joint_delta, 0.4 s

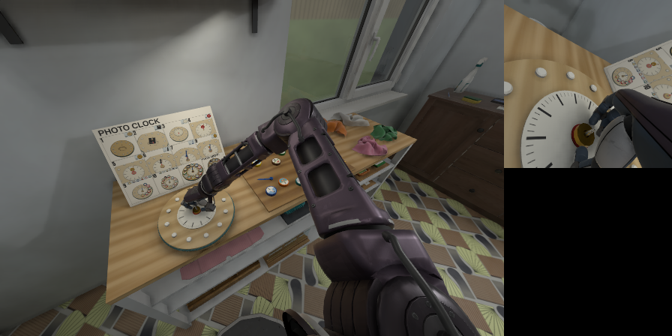R joints 104 27 -139 98 61 -10 45, 523 -44 35, 3 3 -100, 62 78 4, 19, tips 14 17 91, 14 61 92, 5 37 62, -8 34 55, -18 33 50. Torso joints 607. Base. Camera 124 -43 554, 64 -37 -67, -50 -87 0

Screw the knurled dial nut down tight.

R474523549512463442532492t501505500i501493500m500500500r500500500l500500499 B500500500
